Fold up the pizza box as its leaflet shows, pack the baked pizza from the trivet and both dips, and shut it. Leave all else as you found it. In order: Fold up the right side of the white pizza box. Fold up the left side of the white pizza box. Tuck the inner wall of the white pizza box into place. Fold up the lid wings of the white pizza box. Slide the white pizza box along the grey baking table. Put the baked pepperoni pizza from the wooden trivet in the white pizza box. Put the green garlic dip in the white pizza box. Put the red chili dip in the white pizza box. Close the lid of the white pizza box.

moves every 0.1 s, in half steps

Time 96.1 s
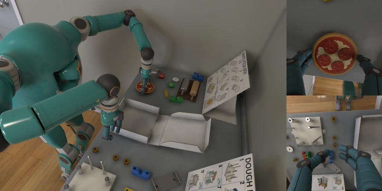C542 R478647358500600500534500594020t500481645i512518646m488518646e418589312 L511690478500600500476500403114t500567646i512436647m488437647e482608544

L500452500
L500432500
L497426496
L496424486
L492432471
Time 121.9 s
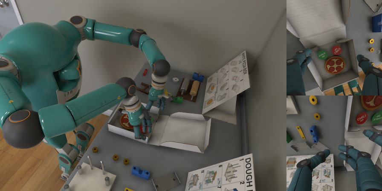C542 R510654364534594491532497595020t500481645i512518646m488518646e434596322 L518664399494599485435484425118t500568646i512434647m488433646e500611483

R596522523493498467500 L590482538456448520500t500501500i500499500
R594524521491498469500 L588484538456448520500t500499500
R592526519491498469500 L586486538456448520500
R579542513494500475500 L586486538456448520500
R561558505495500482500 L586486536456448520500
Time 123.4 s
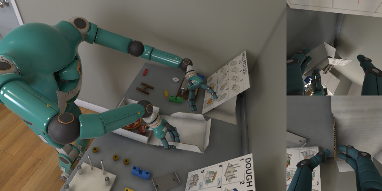C542 R544678369563576485530495595020t500481645i512518646m488518646e447615337 L584662414531537412550415483120t500569646i512432646m488432646e497633494

Rt500504500i500496500m500496500 L512524484
Rt500504500m500495500 L503510495
Rt500504500i500496500m500495500
Rt500504500i500496500m500495500 L500500500
Rt500504500i500496500m500495500
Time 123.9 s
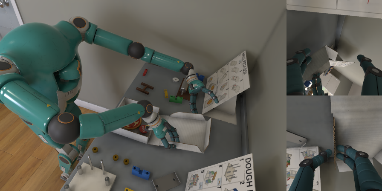C542 R544678369563576485530495595009t500487645i512513646m488512647e447614337 L586664412531537412550415482120t500569646i512432646m488432646e497631486

Rt500504500i500496500m500495500
Rt500504500i500496500m500495500
Rt500504500i500496500m500495500
Rt500500501i500496500m500499500
Rt500499500i500498500
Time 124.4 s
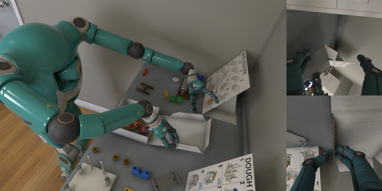C542 R544678369563576485530495595001t500490646i512509647m488508647e447615337 L586665412532537413550415482120t500569646i512432646m488432646e497631486

Rt500504498i500498499m500496498
Rt500509496i500496498m500493497
Rt500511495i500494497m500492497
R500498500500500498500
R490488503497500490500i500494497m500492497
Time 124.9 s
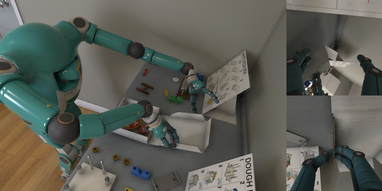C542 R544678369563576485529495595000t500491645i512508646m488506647e447615337 L586665412532537413550415482120t500569646i512432646m488432646e497631486

R481476507493500481500
R473468510490500473500
R469466510490500471500 L500500498
R469468512490500473500 L494500485
R471474510492500475500 L489500467
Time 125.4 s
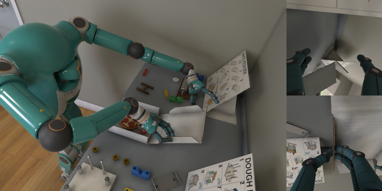C542 R538669371578558479528496596000t500491645i512508646m488506647e442615331 L585664411531537412550415482120t500569646i512432646m488432646e497631486

R483484507496500484500 L485500454
R494494501 L482498446
L480496458
L482492476
L491490491
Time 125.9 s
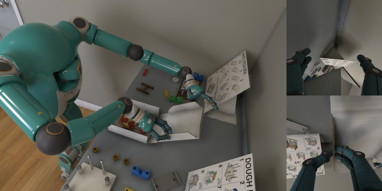C542 R535667372582552478528496596000t500491645i512508646m488506647e441616329 L581664400531537413550415482120t500569646i512432646m488432646e496634487

L495494497
hold
hold
Rt500508496i500495498m500494497 L500500500
Rt500503499i500498499m500498499
Rt500499500i500501500m500501500
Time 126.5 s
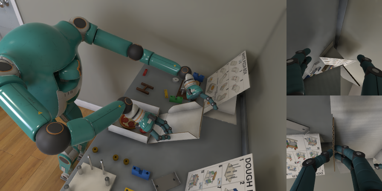C542 R535667372582552478528496596000t500491645i512508646m488507647e441616329 L580663400531537412550415482120t500569646i512432646m488432646e496634487

Rt500498500i500502500m500502500
Rt500497500i500503500m500503500
Rt500496500i500504500m500504500
Rt500492500i500509500m500510500
Ri500507500
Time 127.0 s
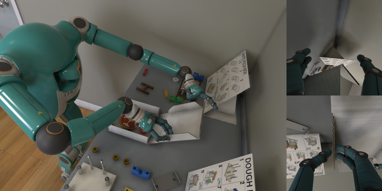C542 R535667372582552478528496596014t500484646i512515646m488514647e441616329 L580663400531537412550415482120t500569646i512432646m488432646e496634487

hold
Rt500498500
R498498500t500497500i500503500m500503500
R487484506t500498500m500502500
R473468512t500497500i500503500m500503500
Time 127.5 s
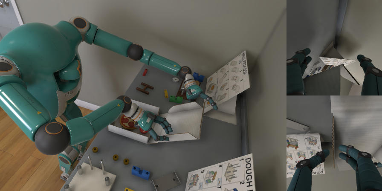C542 R534665373582553478528496596024t500479646i512520646m488520647e441616329 L580663400531537412550415482120t500569646i512432646m488432646e496634487

R460464520501502506500i500503500m500503500e497468494
R453470527504502512500t500497500i500503500m500503500e500466498
R450482531507502517500t500497500i500503500m500503500e502472500
R445496536510500525500t500497500i500503500m500503500
R432500544511500533500t500496500i500504500m500504500
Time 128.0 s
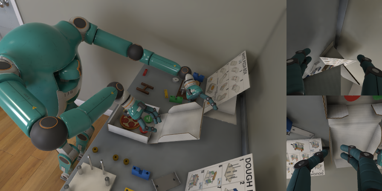C542 R519660381573566481530496595032t500475646i512524646m488524647e440609328 L580663400531537412550415482120t500569646i512432646m488432646e496634487

R417498554512500539500
R410504563512500541500t500496500i500505500m500504500
R411508567510500539500i500503500
R417510567507498531500t500495500i500505500m500505500e523490531
R423510566504496528500t500497500i500503500m500503500
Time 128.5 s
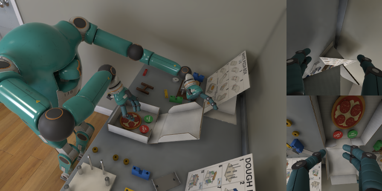C542 R498662396550586487530497595042t500470646i512529646m488529647e445605333 L580663400531537412550415482120t500569646i512432646m488432646e496634487

R426512565503494524500t500494500i500506500m500506500
R427516567501494520500t500497500i500503500m500503500
R427516569499492518500t500494500i500506500m500506500
R429514569499492518500t500497500i500503500m500503500 L500496500
R440516559500494516500t500495500i500505500m500506500 L498482500499504506500
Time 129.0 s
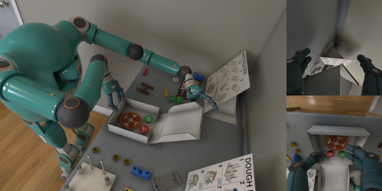C542 R476666416532594490523503597056t500463646i512536646m488536647e452607346 L580662400531537412550415482120t500569646i512432646m488432646e496634487

R452518547500496512500i500504500m500504500 L494464501498508512500
R463534536499496510500 L490450499498510514500m500499501
R472554528501496508500 L488450502498512516500
R484566516501498504500 L486450502499512518500
R497568505e499534508 L480450503497510519500m500501500
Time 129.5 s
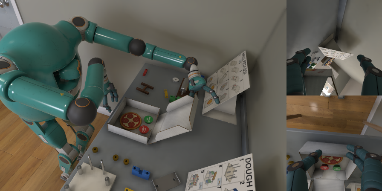C542 R468679424526596490521505598062t500460646i512539646m488539647e455615354 L577650400516539409560423478121t500569646i512432646m488431647e498624484

R508554497 L475454508499508518500
R515536494 L469458509499508524500m500501500
R511518494 L455458512501510536500
R506506497 L437464515505510550500
L426476521506508556500
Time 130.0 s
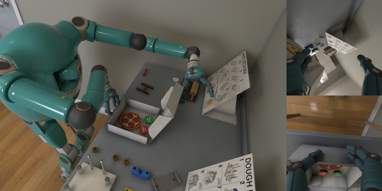C542 R470685423526596490521504598062t500460646i512539646m488539647e455619354 L564639404495543410580448471120t500569646i512432646m488432647e500619490

L421492524506506554500
L419506524508504553500m500500499
L420514520512502553500
L423528515516502554500
L427540511522502553500
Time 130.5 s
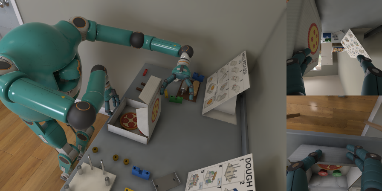C542 R470685423526596490521504598062t500460646i512539646m488539647e455619354 L542644410471545416594496466120t500569646i512432647m488432646e498623503

L432550506524502553500
L438558505525500551500i500499500
L444566502523502549500
Rt500499500 L447568499521502546500i500498500
L455572496520502544500i500498500
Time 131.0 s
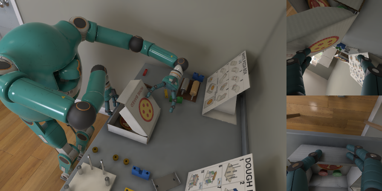C542 R470685423526596490521504598062t500460646i512539646m488539647e455619354 L527658411451545426586541468120t500569646i512433647m488432646e497629502

L463570495520502540500i500498500
L469562494517502536500
L477552495513502533500
L487530496507502519500i500501500
L495510497503500506500i500502500
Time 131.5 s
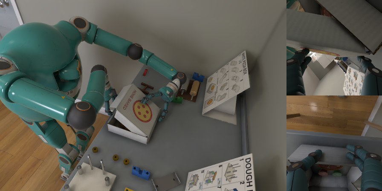C542 R470685423526596490521504598063t500459646i512539646m488539647e455619354 L519672410436538433568569475121t500569646i512429646m488432646e495636492

L500500500i500503500
hold
Li500503501
L502502500i500503501
R496490499t500500499
R488468498 Li500504501
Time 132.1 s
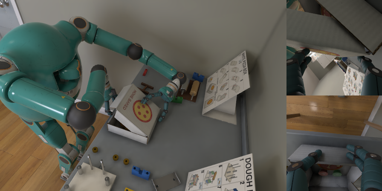C542 R470685423526596490521504598063t500459645i512539646m488539647e455618354 L519673410436538433568569475121t500569646i512430646m488432646e495636492

R481442497 L498500498500500500500
R486418498t500500501 L494498499500500502500
R492406499t500500501 L490498499503500504500
R494402501 L488498500503500506500i500502501
R502416500 L490500499
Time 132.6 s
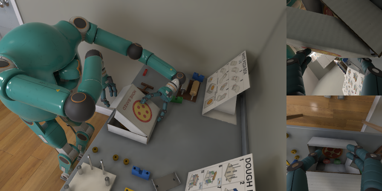C542 R467663422526596491521504598063t500459646i512539646m488539647e455606353 L517672410435537434566572476119t500569646i512434647m488432646e495636493

R519442493
R529474490 L498500500499502496500
R531508490 L496502501501504490500i500499500
R525532490 L494504501502506484500
R519550493 L492506501501506482500i500498500
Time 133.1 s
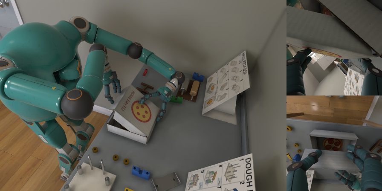C542 R473659420526596490521504598063t500459646i512539646m488539647e455603351 L516673411436541435569568475119t500569646i512434647m488432646e495636495

R512556496 L494506501501506480500
R506556497 L494508501501506478500
R502552500 L492506501501506478500
R500546500 L492508503503506477500
R498538500 L492508501503506477500
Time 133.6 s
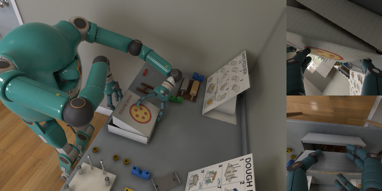C542 R474673420526596490521505598063t500459646i512539646m488539647e454612351 L514675411442554439580553471121t500570646i512432647m488432646e496634501

R498528500 L494508501503506477500
R498516500t500500499 L494508501501504480500
R498506502 L496508501501504482500i500500499
R496502503 L496508501502504486500
hold
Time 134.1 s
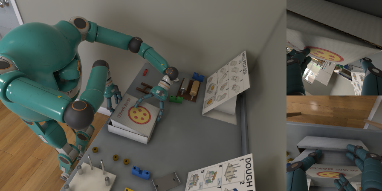C542 R473677420526596490521504598062t500460645i512539646m488539647e454615351 L513677411449564442586540468121t500569646i512431647m488432646e496632505

hold
R500500500t500499501 L500502502500500498500
hold
Li500501501
hold
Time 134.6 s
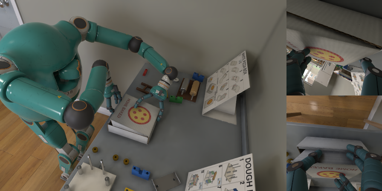C542 R473677420526596490521504598063t500460646i512539646m488539647e454615351 L513677411451565442587538468121t500569646i512431646m488432646e496632505

R498498500 L498502500500500498500i500502501
R485492506 L496508501496500488500
R471482510e505486509 L494512501493502477500
R467464509e507474507 L492514503492502473500
R472444502 L494512503493500477500
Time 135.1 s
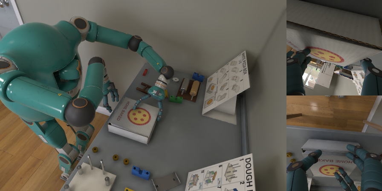C542 R468672422526596490521504598063t500459646i512539646m488539647e455612352 L512679412459569440591525466120t500569646i512432647m488432646e495632510

R476434475 L498508500494500487500
R481432452 L500500500497500496500
R483436440 L504498497503500506500
R484440442 L510492497506500513500
R487452453 L515484494507500519500i500499500
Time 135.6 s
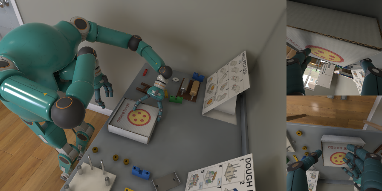C542 R463655410526596491521504598063t500459646i512539646m488539647e450601341 L512680412460569440591524467120t500569646i512433647m488432646e495633510

R491466467 L517476493507500521500
R495482482 L512452496504500514500
L505426503
L496414527505500489500
L489414552511502478500
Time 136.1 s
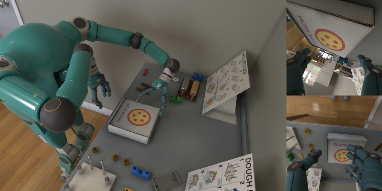C542 R462650406526596491521504598063t500459646i512539646m488539647e446598336 L514665413455569443589532468120t500569646i512432647m488432646e497625509

L484422573514504470500
L482434583517506465500
L482440587517506465500
L482444585518506467500
L486456569514504472500
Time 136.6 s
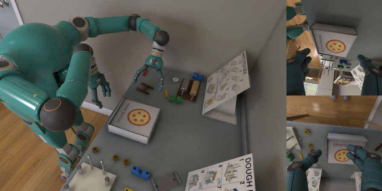C542 R462650406526596490521504598063t500459646i512539646m488539647e446598336 L511648435477587456594508467120t500569646i512432647m488432646e492607529

L489468550511504480500
L495484525507502491500
L499494508
L500500500500500500500
hold
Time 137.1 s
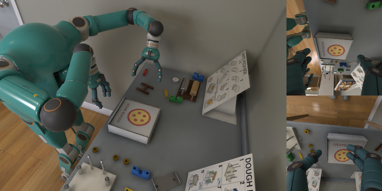C542 R462650406526596490521504598063t500459646i512539646m488539647e447598336 L509643442486591460594500466120t500569646i512432647m488432646e489602535

hold
hold
hold
hold
hold
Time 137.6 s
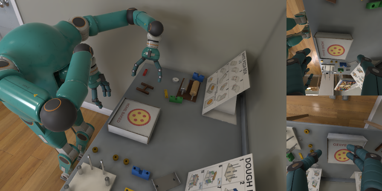C542 R462650406526596490521504598063t500459646i512539646m488539647e447598336 L509644442486591460594500466120t500569646i512432647m488432646e489602535

hold
hold
hold
hold
hold
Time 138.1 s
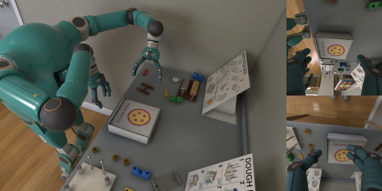C542 R462650406526596490521504598063t500459646i512539646m488539647e447598336 L509644442486591460594500466120t500569646i512432647m488432646e489602535

done
